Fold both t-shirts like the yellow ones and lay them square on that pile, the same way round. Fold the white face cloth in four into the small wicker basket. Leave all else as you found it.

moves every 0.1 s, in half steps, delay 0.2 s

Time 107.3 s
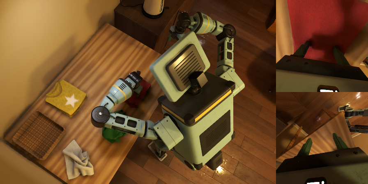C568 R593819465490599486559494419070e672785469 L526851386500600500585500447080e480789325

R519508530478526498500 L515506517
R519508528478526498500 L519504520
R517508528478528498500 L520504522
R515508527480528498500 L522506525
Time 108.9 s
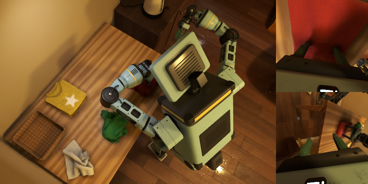C568 R602826481468577445495441419070e683795468 L545851407500600500585500447080e492788354

R498514500481504503500 L537504542
R498514498483504503500 L537506542
R498516498483504503500 L537504542
R498518500483504503500 L537504540e537500540
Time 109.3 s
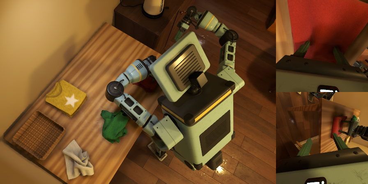C568 R602829481463569438488430430070e683798468 L552851416500600500585500447080e498789363

R498518500481504503500 L535506539e538498538
R498518500481504503500 L533504539
R496520497484504501500 L534504537
R496520497484504501500 L534504537
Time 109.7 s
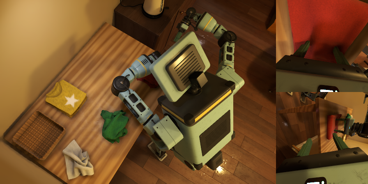C568 R601833481459559430487421440070e682801468 L560851424500600500585500447080e506789371

R498522500481504503500 L532504535
R500522500481506503500 L530506534
R498522500483506503500 L529506532
R498522500483504503500 L527504530
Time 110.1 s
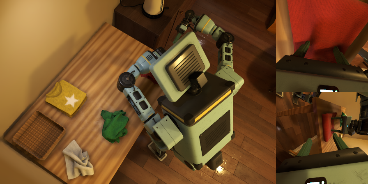C568 R601837480456548424487413452070e680806468 L566851432500600500585500447080e514790378

R498524500481504503500 L525504527
R498524500482504501500 L523504527
R498526500484504501500 L522504525
R498526500483504503500 L519504520
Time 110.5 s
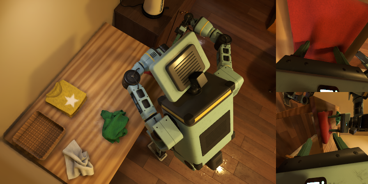C568 R600842480452537420488407465070e679810468 L572851438500600500585500447080e521791382

R498526500483504503500 L517504518e520500510
R498524500484504501500 L513506515e517498507
R498516500490502500500 L508504510
R500506500496502501500
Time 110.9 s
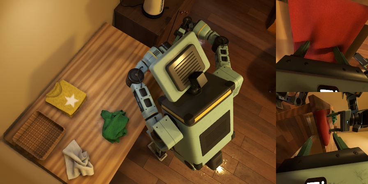C568 R600847480449525418489403477070e676815467 L576851443500600500585500447080e526791385

hold
hold
hold
R484504477500500500503 L503506505
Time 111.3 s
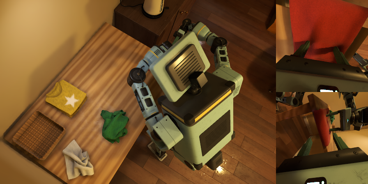C568 R600849480448521417489402483070e675817467 L577851444500600500585500447080e528791386

R470506454500500500496 L505506507
R469506447 L507504507
R472506454500500500494e510496500 L507504507
R475506461500500500504 L505506507
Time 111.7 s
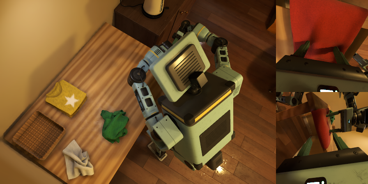C568 R597850475448521417489402482070e677818466 L577851444500600500585500447080e528791386

R478504467500500500506 L503504505
R483504472 L504504503
R486504477 L504504503
R491502484
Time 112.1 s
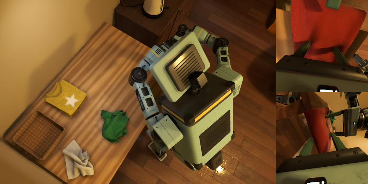C568 R591851466448521417489402482062e678818466 L578851446500600500585500447080e530791387

R494502491
hold
R498500500500500500503
R500500500500500500488
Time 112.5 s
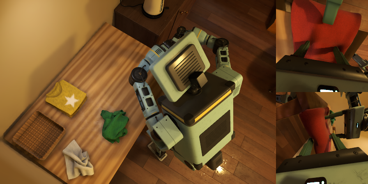C568 R589851462448521417489402482062e679818466 L578851446500600500585500447080e530791387

hold
hold
hold
R500500500500500500490
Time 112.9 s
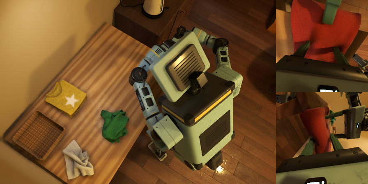C568 R588851462448521417489402482050e679818466 L578851446500600500585500447080e530791387

hold
R500502500500500500490
hold
R500502500500500500497
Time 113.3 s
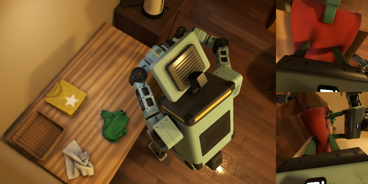C568 R589851462448521417489402482040e679818466 L578851446500600500585500447080e530791387

hold
R498500500500500500490
R500500500500500500490
R500500500
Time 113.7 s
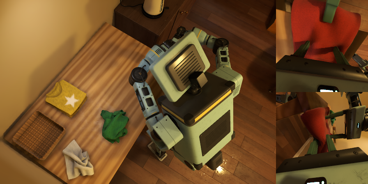C568 R589852462448521417489402482028e679818466 L578851446500600500585500447080e530791387

hold
R498500500500500500491
hold
R498500500
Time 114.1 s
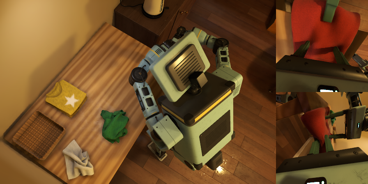C568 R589852462448521417489402482013e679818466 L578851446500600500585500447080e530791387

R498500500500500500494
R498500498498500500494
R498500498498500500495
R498500498500500500495
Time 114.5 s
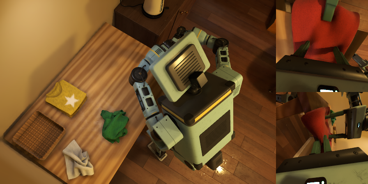C568 R589852462448522417489402482011e679818466 L578851446500600500585500447080e530791387

R498500498500500500495
hold
hold
hold
hold
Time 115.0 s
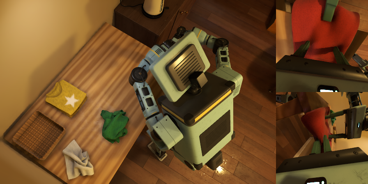C568 R589852462448522417488402482010e679818466 L578851446500600500585500447080e530791387

hold
L500480500
L498454500
L494440497
L493442495
L491448494e493470493
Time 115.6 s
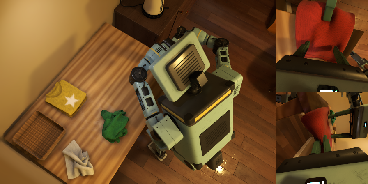C568 R589852462448521417488402482010e679818466 L578845446500600500585500447080e530789387

L489456492500500500505e490470490
L485464493500504500500
L483470493498508500500
L477472492500510500500
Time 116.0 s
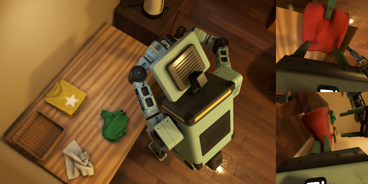C568 R589852462448521417488402482010e679818466 L576834444500600501584500446085e528783385

L471472490500510500500
R498500498 L468472488500510500500
L462474487500510500504
R498494498502500498500 L456474485500510500500
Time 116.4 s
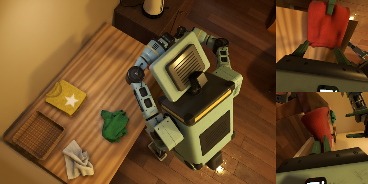C568 R589852462448521417488402482010e679818466 L570828443500600500580500440085e525780383

R498486498507500497500 L452474485500510500500
R496482497509500496500 L446476484500510500500e468486476
R498480500509500494500 L442478483498510500505e467484471
R498478500511500494500 L436478482500510502500
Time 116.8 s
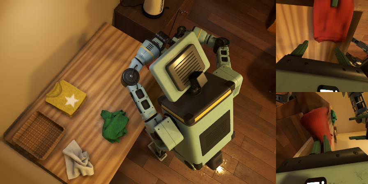C568 R588850462448525418487403479010e679817466 L561822440500600501575500434089e518778378

R498476500513500494500 L432478481500510502500
R496474497514500492500 L427480478500508500500
R494470497514500490500 L423480477500508500504
R495468495516498491500 L417482476500510500500
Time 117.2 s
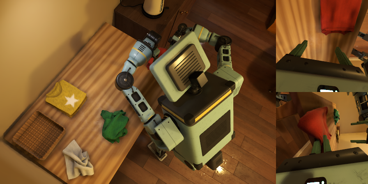C568 R588845462450534421482406471010e681813467 L547818436500600500570500429094e510775372

R495468495518498491500 L413484477498510500500
R493466495520498492500 L409486476498510502500e466498455
R491466492518500491500 L409486474500510502504e469494458
R491470492516500493500 L423488477500508500500e475496463
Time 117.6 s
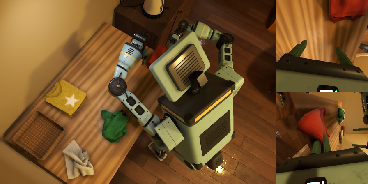C568 R587838461453548425476412459010e681807468 L528814431501600500565500424098e501776363

R493476493513498494500 L438492482500504500500
R495480495511498496500 L448496486500504502500
R495482495511498496500 L450496486500506502500
R493480493511498496500 L446494486500504500500
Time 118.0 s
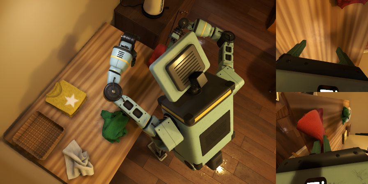C568 R585832459457558431472419449010e681801468 L513812427500600500561500421102e495775355

R494480491511498496500 L444496485500504500503
R494480491511498496500 L444498485500504500500
R493480493511498494500 L444496485500506500500
R493480493511498494500 L442496483
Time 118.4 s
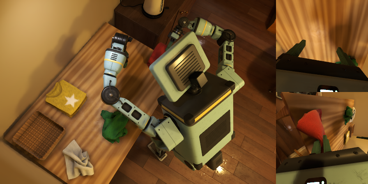C568 R584828458459565436470424442010e680798469 L501811424500600500558500418105e492776351

R492480490511498496500 L440498482500504500503e492496480
R492482490511498496500 L440498482500506502500
R492480490511498496500 L440496484500506502500
R492480490513498494500e490472500 L438498484500504500500
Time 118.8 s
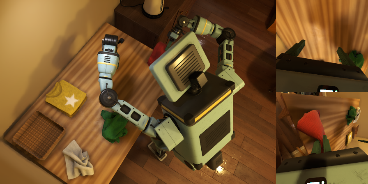C568 R582824456463571441468430436009e677794469 L488810420501600500555500416108e490776347

R492480488513498494500 L436500482500504500500
R492480488511496496500 L436500482500504500500
R490480488511496496500 L442500483500504500500
R487474485518496493500 L465500491
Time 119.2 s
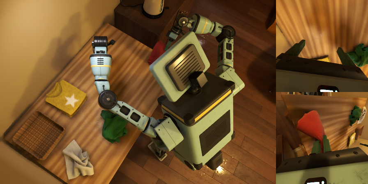C568 R580820453467578447466438429009e674789470 L474810417500600500551500414108e489777345

R484468479522494492500 L486500497500502502500
R483464474522494492500
R481464474522494492500
R481466474522492492500
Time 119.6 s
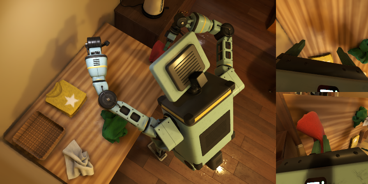C568 R577814450473586457466449421009e669783470 L468810415500600500550500413108e489777345

R480468476520492492500
R482470476520492492500
R482472476518492491500
R482474476518492493500
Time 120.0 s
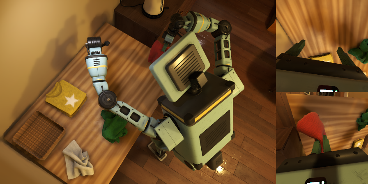C568 R573807444481593469468464412009e660775468 L468810415500600500550500413108e489777345

R484476479516494493500
R485478481516494493500
R485478481514492492500e467466479
R487482481513494494500
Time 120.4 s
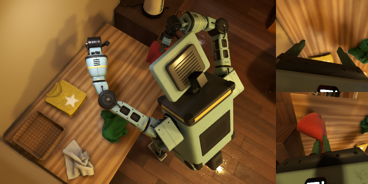C568 R569801440488597480471477407009e651768465 L468810415500600500550500413108e489777345

R489484484511494496500
R490486486509494496500
R490488488509494496500
R485490495509488498500
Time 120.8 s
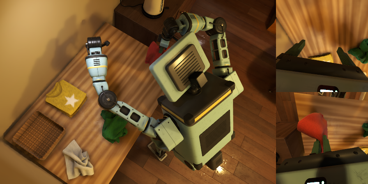C568 R566797436493599489475487404009e644761461 L468810415500600500550500413108e489777345

R480494500506478499500
R479498502506474499500
R479498504506474499500
R479496502506476501500
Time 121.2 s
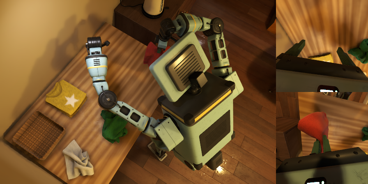C568 R563796435496600493486493401009e639759459 L468810415500600500550500413108e489777345

R479496502506474501500
R479496504506474501500
R477496502506474499500
R477496502506476499500
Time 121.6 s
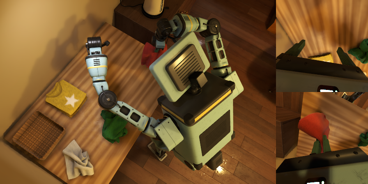C568 R558795436497600497505497400009e633760457 L468810415500600500550500413108e489777345

R477498502506476501500
R479498504506474501500
R479496504506474499500
R479496504506474499500
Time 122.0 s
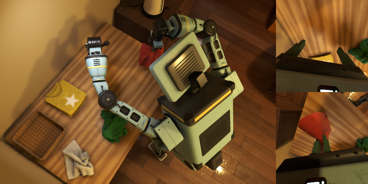C568 R553794436497600500524501403008e628760455 L468810415500600500550500413108e489777345

R477496502508474502500
R477496502506474501500
R479496502506476501500
R487498502504486501500
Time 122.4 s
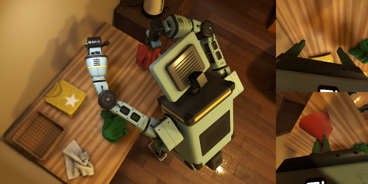C568 R549793437497600505542506409008e623760452 L468810415500600500550500413108e489777345

hold
hold
hold
hold
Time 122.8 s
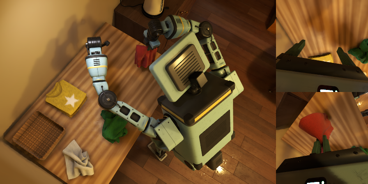C568 R546793437496600506550507414008e621760451 L468810415500600500550500413108e489777345

hold
hold
hold
hold
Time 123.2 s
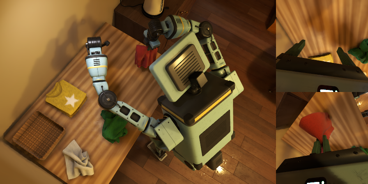C568 R546793437496600506550507414008e621760451 L468810415500600500550500413108e489777345

B501501503
B504506512
B508513526
B512520541
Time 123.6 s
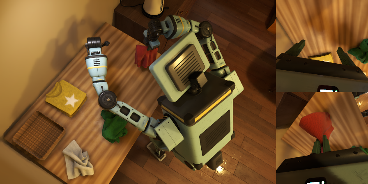C568 R546793437496600506550507414008e620760451 L467809414500600500550500414108e489777345

B515525553
B517530563
B519534570
B520535573
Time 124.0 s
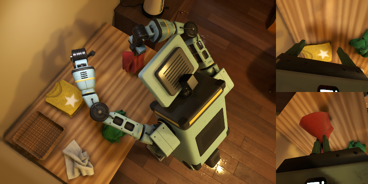C568 R522793424495600506561507421008e598760449 L447810391500600500561500421108e479777328

L500500498 B520535573
B519533569
B517530563
B514526554
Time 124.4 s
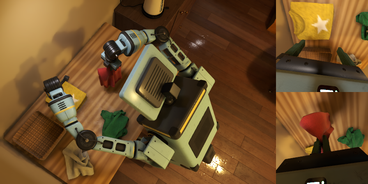C568 R487793396494600505577507436008e557760437 L421810347500600500577500436108e466777293

B512520542
B508513528
B504506514
hold
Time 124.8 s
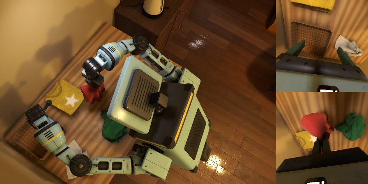C568 R467793372494600504586507449008e527760422 L409810314500600501586500449108e462777265

hold
R500500502
hold
hold
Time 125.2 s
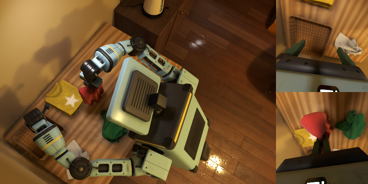C568 R466793371493600504586507450008e523760419 L409809312500600500586500450108e462777261

hold
hold
hold
hold
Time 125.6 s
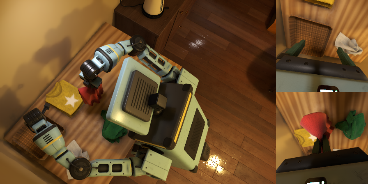C568 R465793370493600504586507450008e523760419 L409809312500600500586500450108e462777261

hold
hold
hold
hold
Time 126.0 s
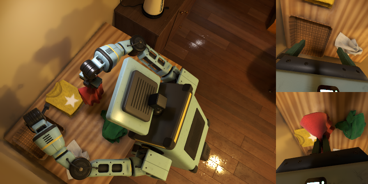C568 R465793370493600504586507450008e523760419 L409809312500600500586500450108e462777261

hold
hold
hold
hold
R485502501503500507500
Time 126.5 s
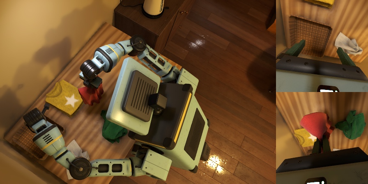C568 R465793370493600504586507450008e523760419 L409810312500600500586500450108e462777261

R471504503508500514500
R467504504509500516500
R467502502509500516500
R467502504509500516500
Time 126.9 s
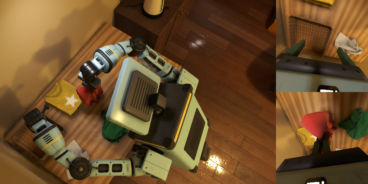C568 R461794371487599507585515450008e523760418 L409810312500600500586500450108e462777261

R467504502509500516500
R467504504509500516500
R467504504509500516500
R467502504509500516500
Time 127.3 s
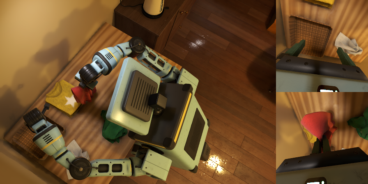C568 R454795371476596514583528451007e522759416 L409810312500600500586500450108e462777261

R467502502509500516500
R467502502509500516500
R467502502509498516500
R467502504509498516500
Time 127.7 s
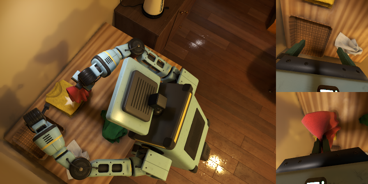C568 R447795372466592520579540454007e521759414 L409809312500600500586500450108e462777261

R467502504509500516500
R467502502507500516500
R469502502507500516500
R469502502509500516500
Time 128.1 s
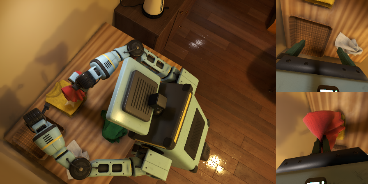C568 R440796373455585526574552457007e520759412 L409809312500600500586500450108e462777261

R467502502509500516500
R467502502509500516500
R467502502509500516500
R469500502509500518500
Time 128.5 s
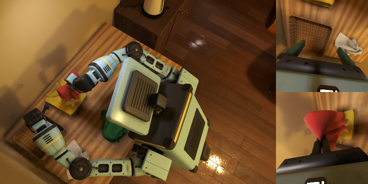C568 R433796374446578532567562461007e519760409 L409809312500600500586500450108e462777261

R469500502509500518500
R469500502509500516500
R467500502509500516500
R467500502509500516500
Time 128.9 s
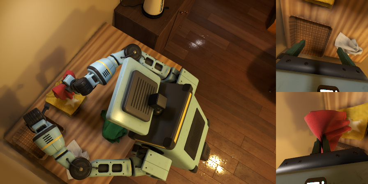C568 R426797374437569537559573465007e517761407 L409809312500600500586500450108e462777261

R469500502509500516500
R469500502509500516500
R471502503510500514500
R482502501506498509500
